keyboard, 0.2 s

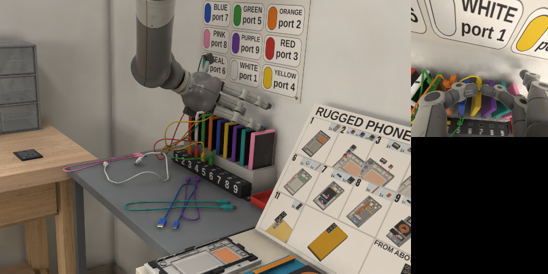R 90 289 1197, 74 49 47, 60 -15 -79, 4, tips 0 -15 159, 30 94 177, 0 12 161, -30 97 175. Base. Camera 473, 1 29 96, 100 -4 0

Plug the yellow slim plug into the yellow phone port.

> f3 x4
